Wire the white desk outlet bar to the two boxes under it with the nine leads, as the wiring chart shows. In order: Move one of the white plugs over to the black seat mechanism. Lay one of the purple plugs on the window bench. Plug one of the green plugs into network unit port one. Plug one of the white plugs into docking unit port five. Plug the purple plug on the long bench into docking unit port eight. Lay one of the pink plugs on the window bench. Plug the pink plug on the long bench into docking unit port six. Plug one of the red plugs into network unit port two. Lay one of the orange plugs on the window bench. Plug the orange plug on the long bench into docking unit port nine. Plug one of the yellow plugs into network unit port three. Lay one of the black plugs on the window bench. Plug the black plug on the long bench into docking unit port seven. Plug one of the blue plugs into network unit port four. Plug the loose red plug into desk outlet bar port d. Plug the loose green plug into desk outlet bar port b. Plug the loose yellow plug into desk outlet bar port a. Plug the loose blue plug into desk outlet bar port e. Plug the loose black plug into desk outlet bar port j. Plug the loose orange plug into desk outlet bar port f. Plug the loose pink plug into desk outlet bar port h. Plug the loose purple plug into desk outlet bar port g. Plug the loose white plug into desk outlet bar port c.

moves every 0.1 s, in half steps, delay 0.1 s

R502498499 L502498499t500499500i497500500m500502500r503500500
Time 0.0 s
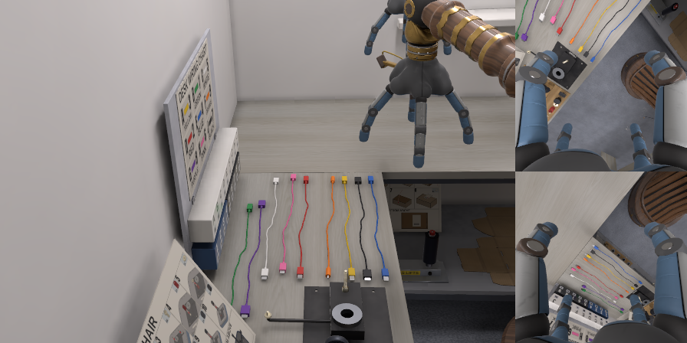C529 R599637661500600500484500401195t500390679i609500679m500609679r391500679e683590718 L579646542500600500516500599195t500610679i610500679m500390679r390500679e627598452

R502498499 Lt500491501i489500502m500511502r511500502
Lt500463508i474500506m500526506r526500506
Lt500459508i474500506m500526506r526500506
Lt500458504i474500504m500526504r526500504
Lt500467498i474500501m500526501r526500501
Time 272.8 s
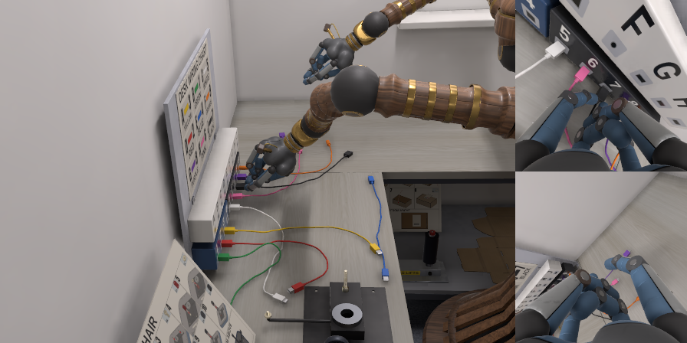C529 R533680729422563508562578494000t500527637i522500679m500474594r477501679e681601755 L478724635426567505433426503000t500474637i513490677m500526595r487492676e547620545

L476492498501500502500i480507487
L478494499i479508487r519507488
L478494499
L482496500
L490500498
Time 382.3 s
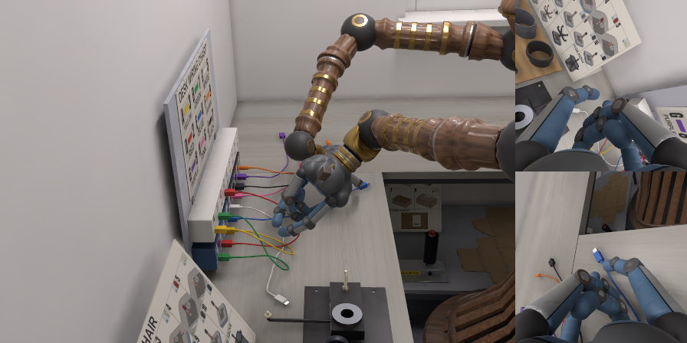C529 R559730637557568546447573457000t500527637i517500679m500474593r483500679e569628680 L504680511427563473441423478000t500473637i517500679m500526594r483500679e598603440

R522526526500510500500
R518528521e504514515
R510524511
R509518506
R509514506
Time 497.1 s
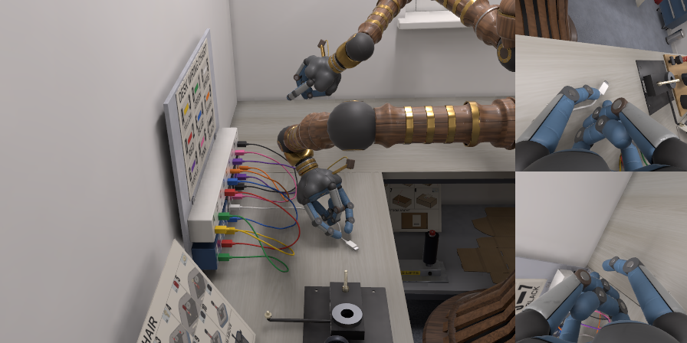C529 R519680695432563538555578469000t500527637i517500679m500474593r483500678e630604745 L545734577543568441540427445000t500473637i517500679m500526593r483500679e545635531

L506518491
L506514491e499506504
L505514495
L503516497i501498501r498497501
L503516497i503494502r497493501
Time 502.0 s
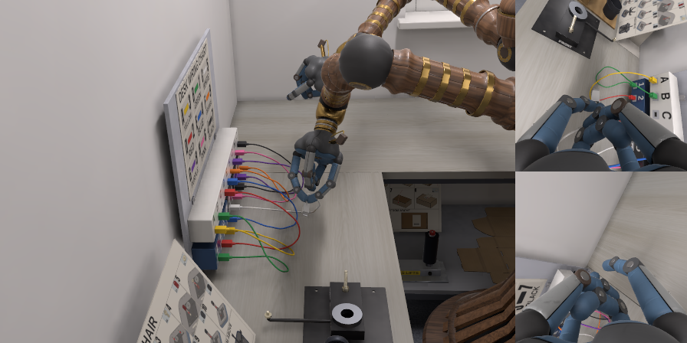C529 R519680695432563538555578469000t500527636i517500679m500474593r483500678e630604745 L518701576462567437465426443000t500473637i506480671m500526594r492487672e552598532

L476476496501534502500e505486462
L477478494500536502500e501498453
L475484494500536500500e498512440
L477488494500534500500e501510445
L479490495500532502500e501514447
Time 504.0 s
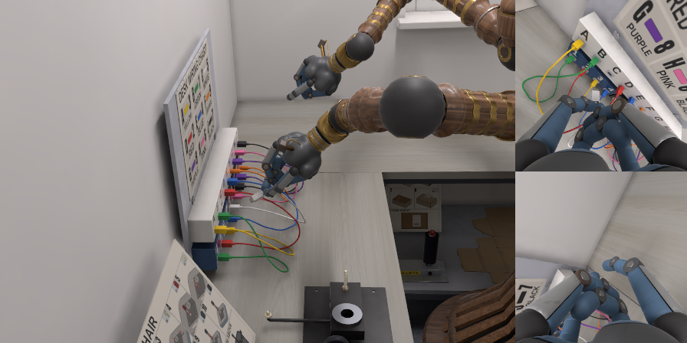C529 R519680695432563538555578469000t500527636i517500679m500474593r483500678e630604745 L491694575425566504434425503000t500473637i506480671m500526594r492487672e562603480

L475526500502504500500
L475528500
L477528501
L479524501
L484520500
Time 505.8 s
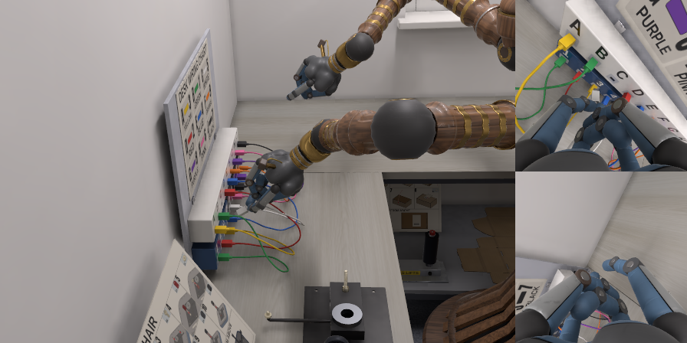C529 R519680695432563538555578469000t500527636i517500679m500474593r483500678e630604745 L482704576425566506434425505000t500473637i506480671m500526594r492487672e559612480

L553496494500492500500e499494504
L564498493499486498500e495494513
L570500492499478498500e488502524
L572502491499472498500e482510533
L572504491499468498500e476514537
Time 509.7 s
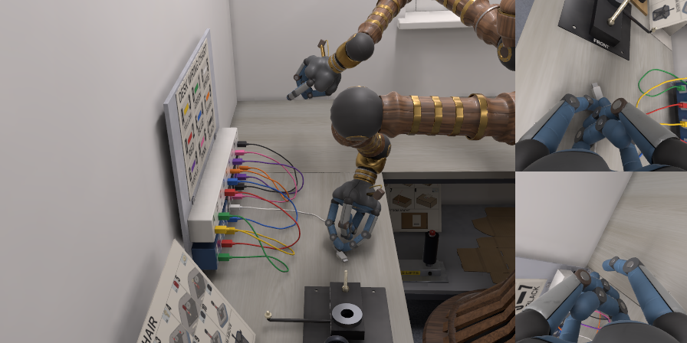C529 R519680695432563538555578469000t500527637i517500679m500474593r483500678e630604745 L542734563462570440462429441000t500473637i510492675m500526594r490501675e546623524

hold
hold
hold
hold
L500484500500498500500
L500472502500494500500
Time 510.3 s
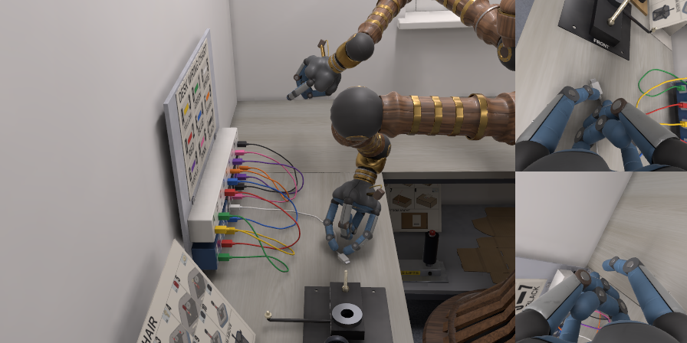C529 R519680695432563538555578469000t500527636i517500679m500474593r483500678e630604745 L542734563462570440462429441000t500474637i517500679m500525594r483500679e546623524

L497474503500484500500
L495484505500476500500
L492492508500470500500
L489496510500464502500e498516518
L489496510498462500500e498506524
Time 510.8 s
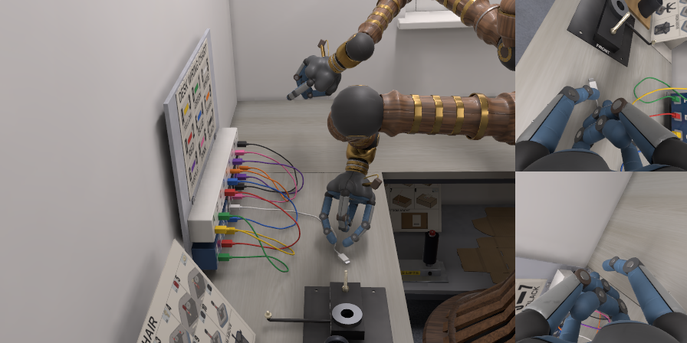C529 R519680695432563538555578469000t500527637i517500679m500474593r483500678e630604745 L541729565475570434475429434000t500473637i517500679m500526594r483500679e546624525

L492496508498464500500e500490533
L492496508500464502500e500494525
L491496510500464502500e499512514
L490498508500464500500e498520510
L488498507500464500500
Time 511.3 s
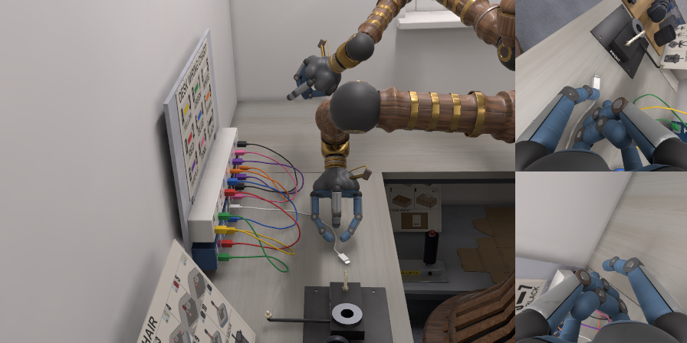C529 R519680695432563538555578469000t500527636i517500679m500474593r483500678e630604745 L539729568499569428500428431000t500473637i517500679m500526593r483500679e546624531

L490498508500464500500
L490498506500464500500
L490496506498466500500
L493496504498468500500
L495498503500476500500e499514504
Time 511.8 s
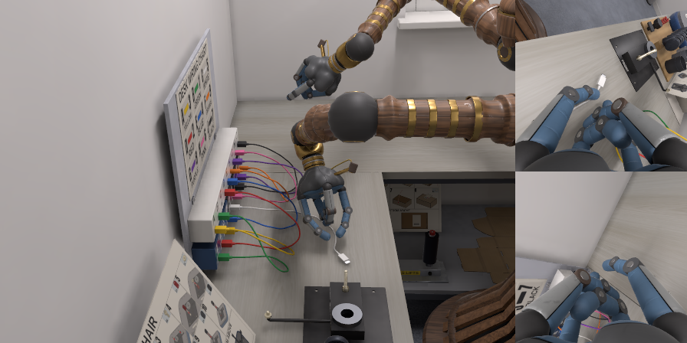C529 R519680695432563538555578469000t500527636i517500679m500474593r483500678e630604745 L537728570524568431522427435000t500473637i517500679m500526593r483500679e545630530

L498498500500486500500
L500498500500494500500
hold
hold
hold
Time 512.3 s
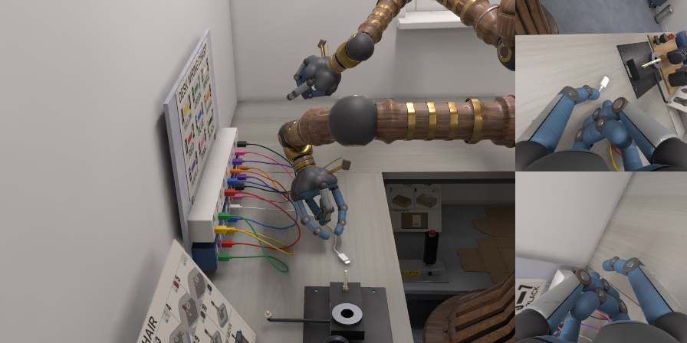C529 R519680695432563538555578469000t500527637i517500679m500474593r483500678e630604745 L536728571530568434528427438000t500473637i517500679m500526594r483500679e545630530

hold
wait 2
L505506489500498500500
L507514479500494500500
L512522468500492500500
L515526463502492500500
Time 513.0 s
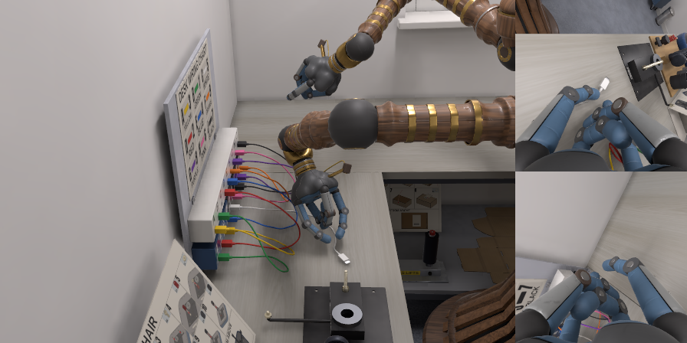C529 R519680695432563538555578469000t500527636i517500679m500474593r483500678e630604745 L537731567533568435531427439000t500473637i517500679m500526593r483500679e545632527

L511526472e500512484
L506524483500498500500
L507520489
L507516489
L504516493
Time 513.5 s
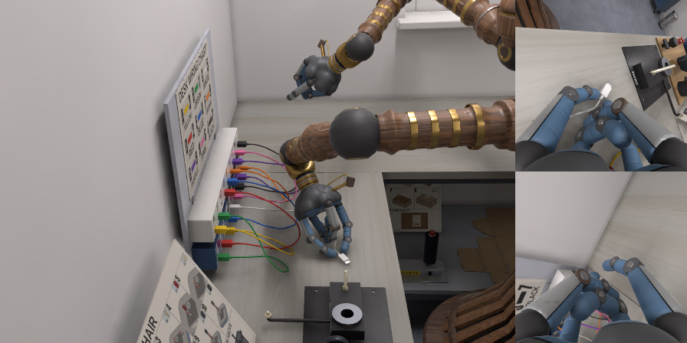C529 R519680695432563538555578469000t500527636i517500679m500474593r483500678e630604745 L539737563534568436532427440000t500473637i517501678m500526594r483501679e545635523

L503518495r499498500
L503516495i502495501r498494501
Li504489503r496488503
Li506483504r493482504
Li507482505r491482505
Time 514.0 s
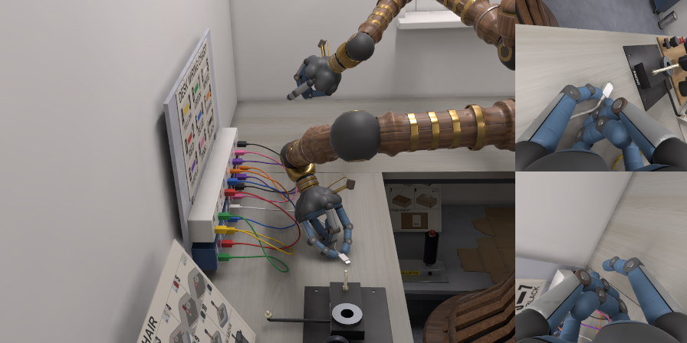C529 R519680695432563538555578469000t500527636i517500679m500474593r483500678e630604745 L539738563535568435532426440000t500473637i515505678m500526594r485505678e545636524

Li489486497r510486497
Li478490485r522490485
Li479490485
hold
hold
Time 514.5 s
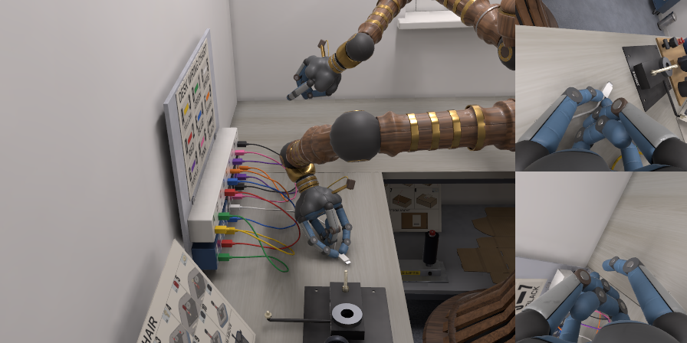C529 R519680695432563538555578469000t500527636i517500679m500474593r483500678e629604745 L540738562535568435532426440000t500473637i511503676m500526594r489503676e545636524

hold
Lr518490488
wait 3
L503510497
L503506495
L506500491
L507496487
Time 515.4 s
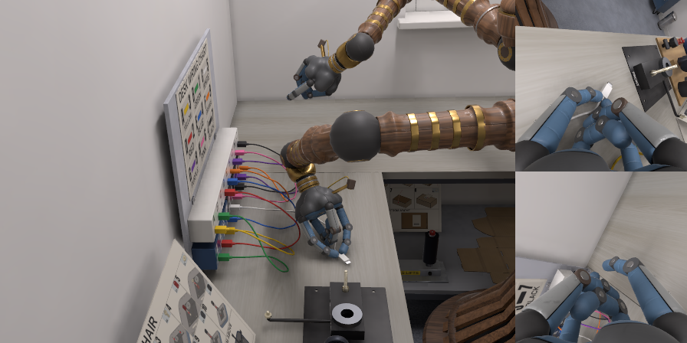C529 R519680695432563538555578469000t500527636i517500679m500474593r483500678e630604745 L540737562534568435532426440000t500474637i511500676m500526594r489500676e545635523

L507492487
L507492489
L504490493500504500500
L500486498500510500500i482500488r518500488
L497480503500516502500i482500487r518501488e500478518
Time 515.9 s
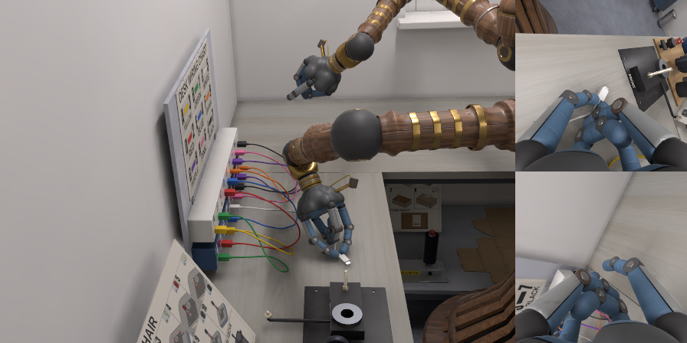C529 R519680695432563538555578469000t500527637i517500679m500474593r483500678e630604745 L540735560532568434530427439000t500473637i511492676m500526593r489492676e545633521

L494476507500524502500i481498486
L490470506500530500500i480497486
L489468503500534500500i480496486r518502488
L489472503500536500500i480498486
L487476501500534500500
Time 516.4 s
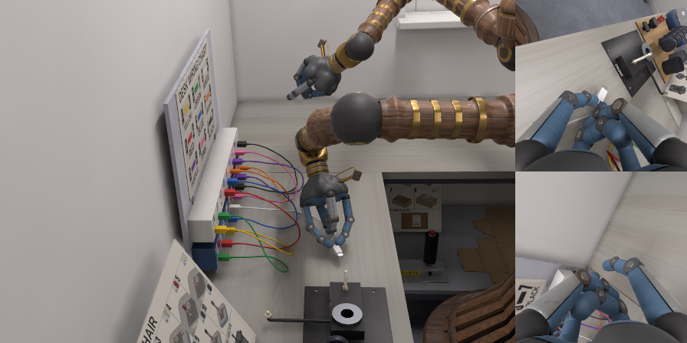C529 R519680695432563538555578469000t500527636i517500679m500474593r483500678e630604745 L537727562512568428512427433000t500473637i511489675m500526594r488491676e546625524

L488478499500532500500e503470513
L488480497500532500500
L488480497500532500500
L489480495500530500500
L493484496500524500500
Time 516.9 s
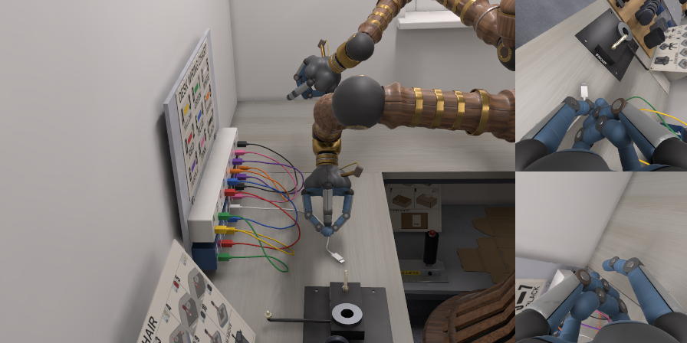C529 R519680695432563538555578469000t500527637i517500679m500474593r483500678e630604745 L532722561490568428491427432000t500474637i494484664m500526594r503499667e547617525

L499492498
hold
hold
Li514515512r484501511
Li520515513r480501511
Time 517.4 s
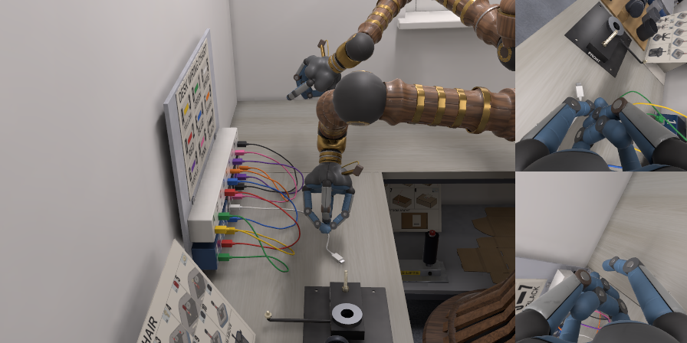C529 R519680695432563538555578469000t500527636i517500679m500474593r483500678e630604745 L532721561487568428487427433000t500473637i495486665m500526594r502501668e547615525

Li519514512r481499510
Li516509507r488497505
hold
hold
Li503500501
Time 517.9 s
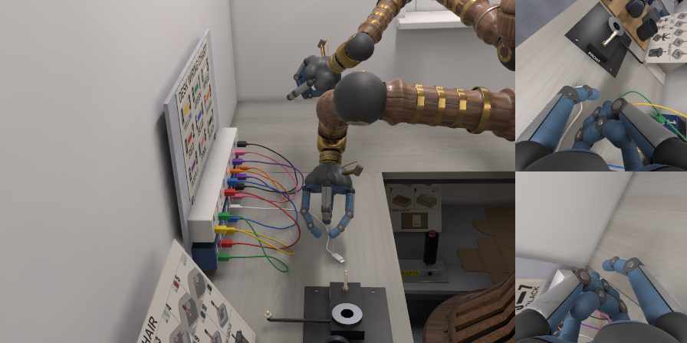C529 R519680695432563538555578469000t500527637i517500679m500474593r483500678e630604745 L532721561487568428487427433000t500473637i518500678m500526594r481500679e547615525

hold
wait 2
L500500498502496500500
L500500498504492499500
L502502500506484499500
L502506500508476500500
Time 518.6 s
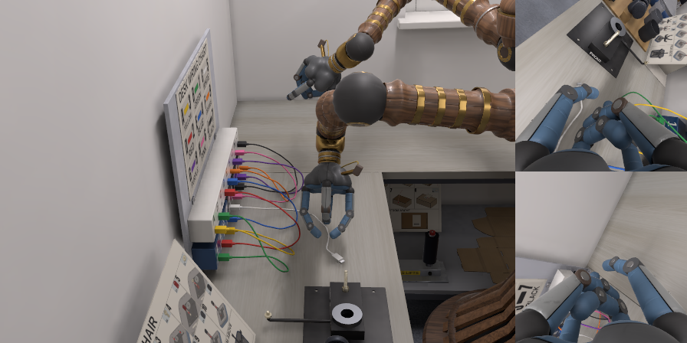C529 R519680695432563538555578469000t500527637i517500679m500474593r483500678e630604745 L532721562490570429490428431000t500473636i520500679m500526593r481500679e547616523

L502508499510470500500
L500508498510468500500
L502508500510468500500e500514484
L502508500512468501500
L502506499512468503500
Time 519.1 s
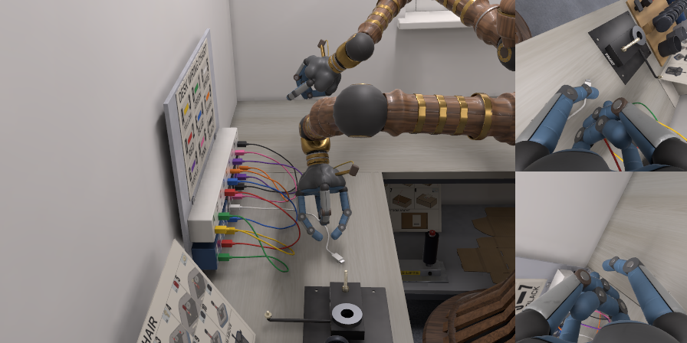C529 R519680695432563538555578469000t500527636i517500679m500474593r483500678e630604745 L533724562509576436511435425000t500473637i520500679m500526593r481500679e547620517

L504506499512468503500
L502508499512468503500
L502508499510468502500
L504508499509468504500e502512476
L504508499509472504500e504506476
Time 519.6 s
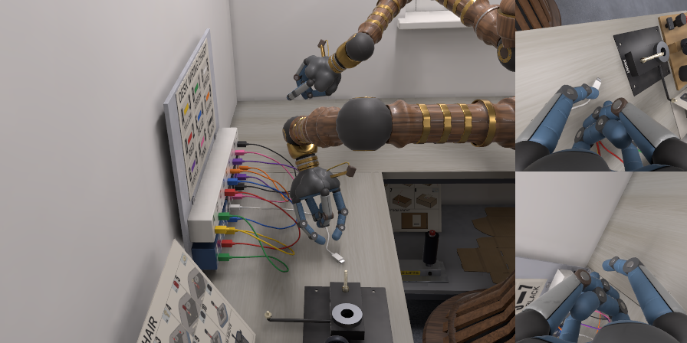C529 R519680695432563538555578469000t500527637i517500679m500474593r483500678e630604745 L533726563525582449536443426000t500473636i520500679m500526594r481500679e547624509

L502504499507480504500
L503502497503488503500
hold
hold
hold
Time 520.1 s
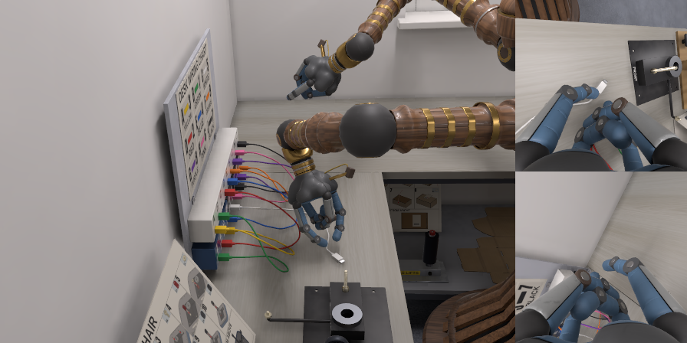C529 R519680695432563538555578469000t500527636i517500679m500474593r483500678e630604745 L534727563529585456547447430000t500473637i520500679m500526593r481500679e548624506

hold
hold
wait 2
L509508490502498500500
L517520480
L521532472500496500500
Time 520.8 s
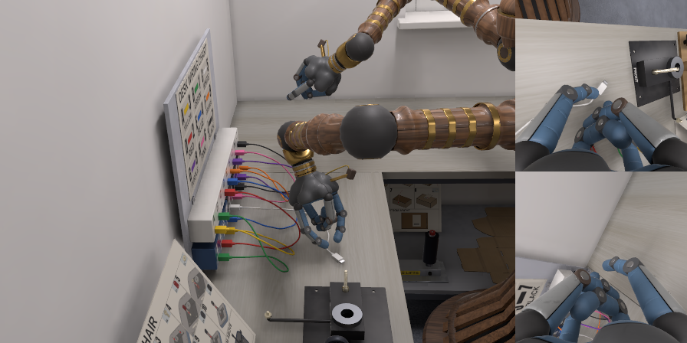C529 R519680695432563538555578469000t500527636i517500679m500474593r483500678e630604745 L536730561530585457548447430000t500473637i520500679m500526593r481500679e549625503

L521536474
L513532482
L506524493
L502512499
hold
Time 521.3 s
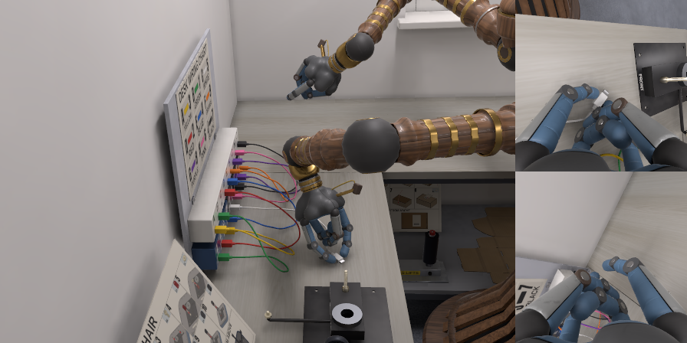C529 R519680695432563538555578469000t500527637i517500679m500474593r483500678e630604745 L538737558530585457549447431000t500473636i519501678m500526594r481502679e549630501

Li501497501r498496500
Li501496501r498495501
Li489496498r511496498
Li480498489r522497486
Li482498490r520497487
Li485497491r516497488
L500502498r515498490
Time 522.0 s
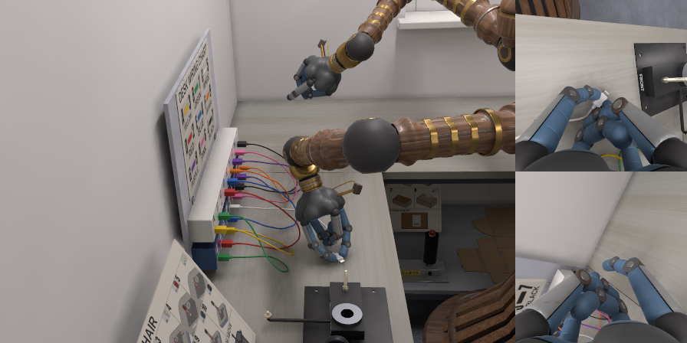C529 R519680695432563538555578469000t500527636i517500679m500474593r483500678e630604745 L538737558531585457549447431000t500473637i516501678m500526593r485500676e549630501

Li486496492r515499491
hold
hold
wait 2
L502494499500502500500e498494508
L502486499500506500500
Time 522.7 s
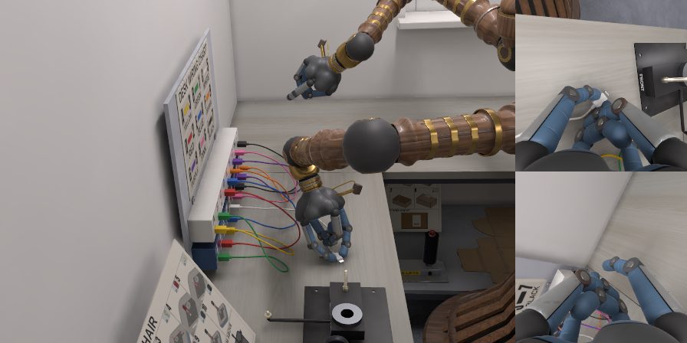C529 R519680695432563538555578469000t500527636i517500679m500474593r483500678e630604745 L539736558531585456548447430000t500473636i516499678m500526594r485498676e549629501

L507488498500518502500
L511494497502528500500
L513496497500532500500i486501492
L514498495500536500500e499486514
L515500496500538500500
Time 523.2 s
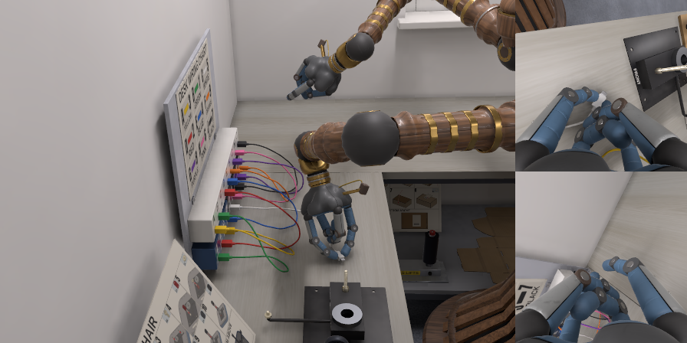C529 R519680695432563538555578469000t500527637i517500679m500474593r483500678e630604745 L541735557517585450526447419000t500473637i516496678m500526594r485499676e549625503

L515498496500538500500i485502491r514498491
L515498497500536500500
L515500496500536500500
L514498495500538500500e499484504
L514498493500538500500e500480508
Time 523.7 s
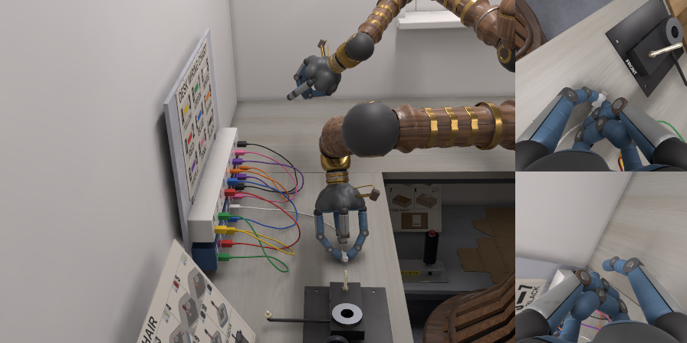C529 R519680695432563538555578469000t500527636i517500679m500474593r483500678e630604745 L543735556500585447499447415000t500473636i516496678m500526594r486499675e549622504

L516500494500536500500
L516500494500536500500
L516500494500538500500
L516500494502538500500
L514500491502536500500
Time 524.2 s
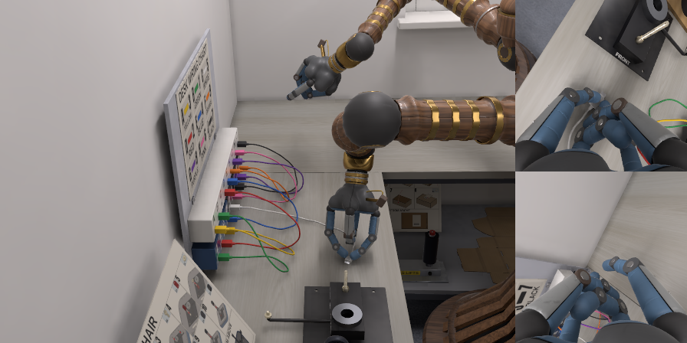C529 R519680695432563538555578469000t500527637i517500679m500474593r483500678e630604745 L546735555481585451469447421000t500473637i512498676m500526593r489498673e550617503

L513500491500532500500e504484501
L510500494500524500500
L507500496500514500500
L505500497500506500500
hold
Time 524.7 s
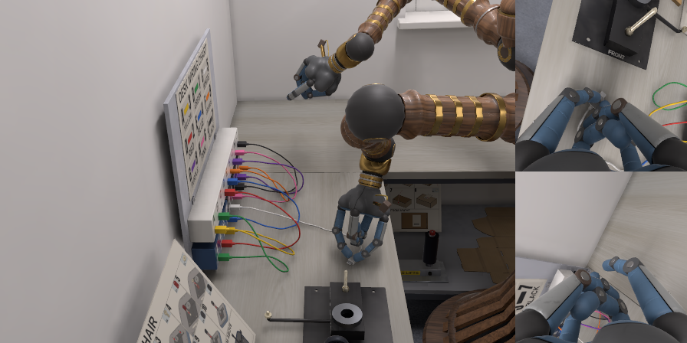C529 R519680695432563538555578469000t500527636i517500679m500474593r483500678e630604745 L548735554472585455454447428000t500473637i512498676m500526594r489498673e550614503

hold
hold
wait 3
L498500500500496500500
L491500502500492500500
L483502504500484500500
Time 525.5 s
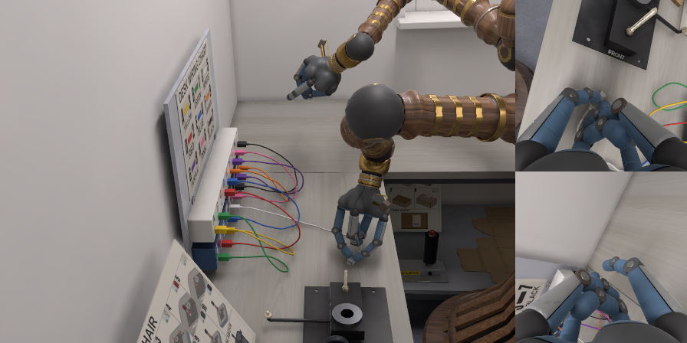C529 R519680695432563538555578469000t500527636i517500679m500474593r483500678e630604745 L547735555473585454457447427000t500473637i513498676m500526594r489498673e550615503

L478502507500476500500
L473502508502474500500
L474504506501474502500
L481504504500480502500
L487502501500488500500
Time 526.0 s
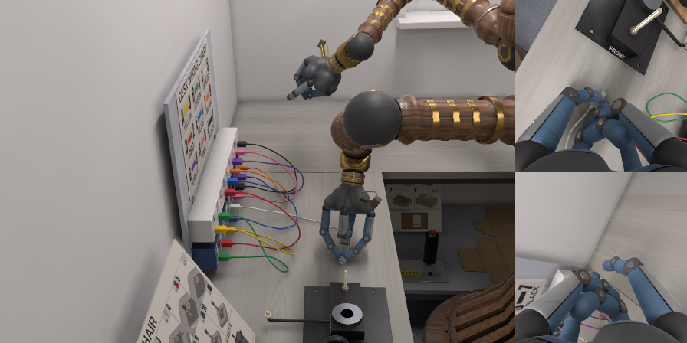C529 R519680695432563538555578469000t500527637i517500679m500474593r483500678e630604745 L541735557484585450473447419000t500473637i512500676m500526594r489498673e549618505

hold
L499502498
hold
hold
Li509500500r490500500
Li511500500r489500500
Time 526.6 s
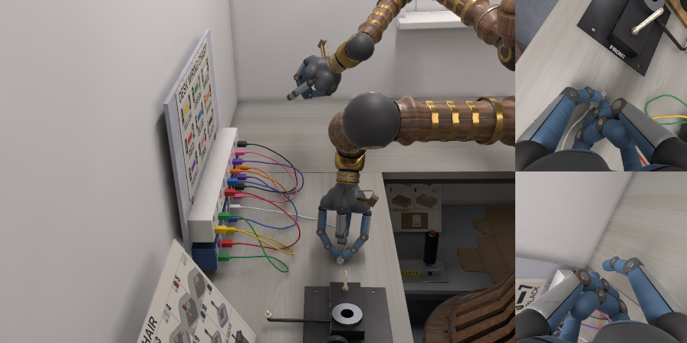C529 R519680695432563538555578469000t500527636i517500679m500474593r483500678e630604745 L541735557485585449475447419000t500474637i513500675m500526594r489498673e549619505

Lr489500500
Li508500501r491501503
Li501500502r497501504
Li498500502r503501502
Li496500502r505501502
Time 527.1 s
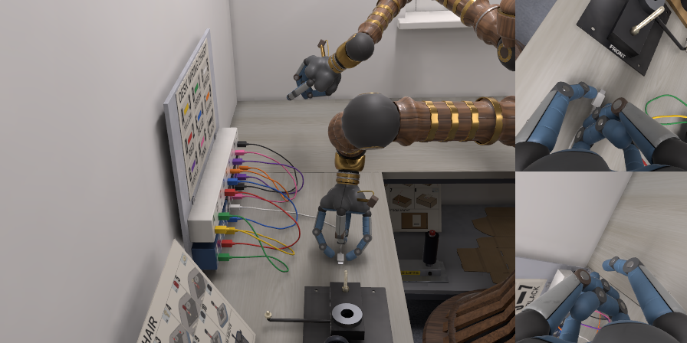C529 R519680695432563538555578469000t500527636i517500679m500474593r483500678e630604745 L540735557485585450475447419000t500473637i523500677m500526593r477499676e549619505

Lr503501502
Li498500501
Lr500500502
Lr500500501
hold
L500496500
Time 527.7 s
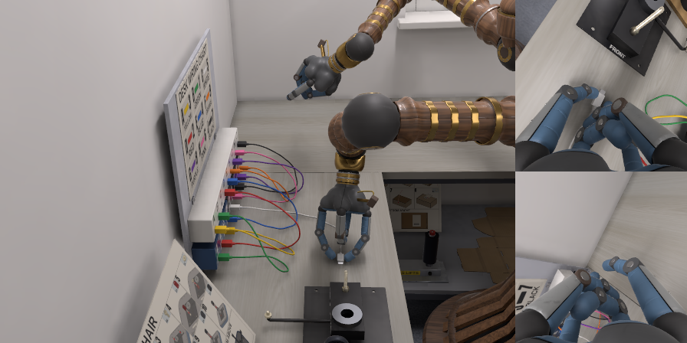C529 R519680695432563538555578469000t500527637i517500679m500474593r483500678e630604745 L540735557485585449475447419000t500473636i520500679m500526593r480500679e549619505

L501484502498498501500
L502470509495494503500e498482526
L505472524487490503500
L507482541480484505500
L507490549474480506500
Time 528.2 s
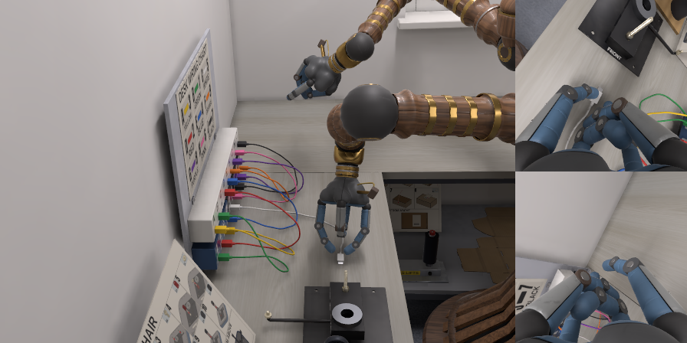C529 R519680695432563538555578469000t500527636i517500679m500474593r483500678e630604745 L541730560486581443481441421000t500473637i520500679m500526593r480500679e547617515

L505490548474480504500
L506492536479486503500
L505494522487492501500
L504496507494496501500
L502498500
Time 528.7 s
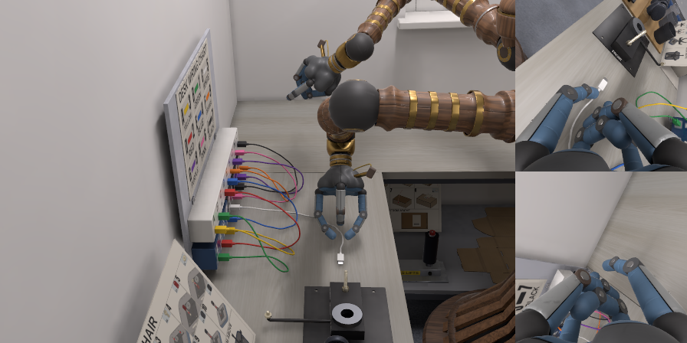C529 R519680695432563538555578469000t500527637i517500679m500474593r483500678e630604745 L542728570493569428493428431000t500473636i520500679m500526593r480500679e546623533

hold
hold
hold
hold
hold
Li497500500r503500500
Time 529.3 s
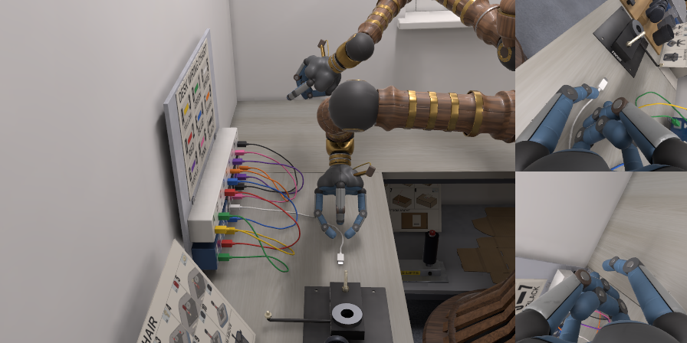C529 R519680695432563538555578469000t500527636i517500679m500474593r483500678e630604745 L542728570493568427493427432000t500473636i520500679m500526593r480500679e546623533

hold
Li498500500
hold
hold
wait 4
L500508490
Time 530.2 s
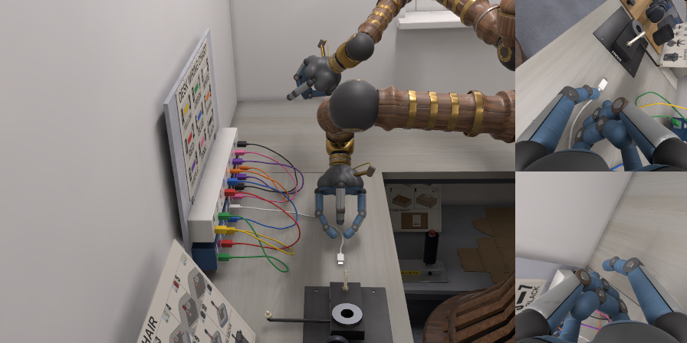C529 R519680695432563538555578469000t500527636i517500679m500474593r483500678e630604745 L542728570493569428493427432000t500473636i518500679m500526593r483500679e546623533

L500516482e499506496
L500524475
L500528473502502500500
L501528480
L501524486
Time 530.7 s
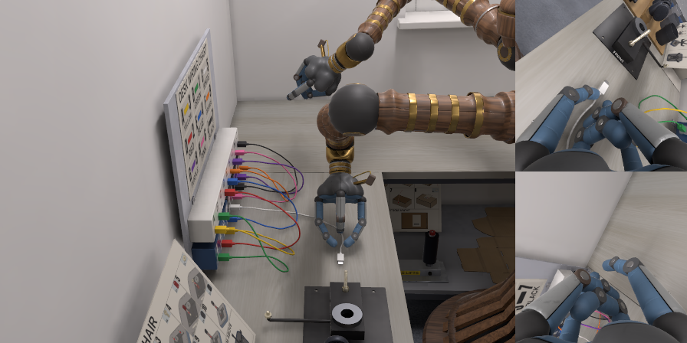C529 R519680695432563538555578469000t500527636i517500679m500474593r483500678e630604745 L542734565492569428492427432000t500473637i518500679m500526593r483500679e545626530

L500518490
L500514492
L501514494
L503518495500500500500i500497500r498498501
L501516494i501494501r497494502
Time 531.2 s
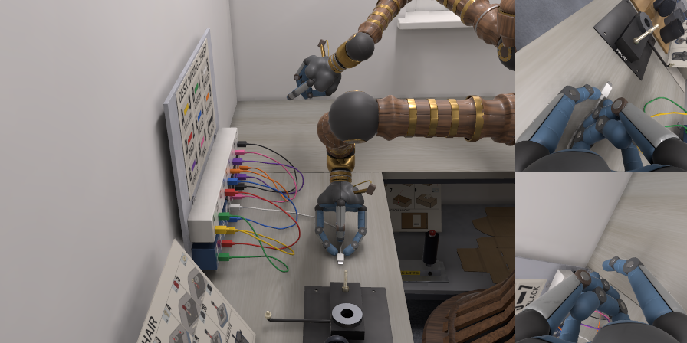C529 R519680695432563538555578469000t500527637i517500679m500474593r483500678e630604745 L541738564492569428493427432000t500473636i516504678m500526593r484504678e545629530

L501514494i503488502r494488502
L501512494i506482503r492482503
Li508482504r490482504
Li490486498r510486498
Li478490485r522490485
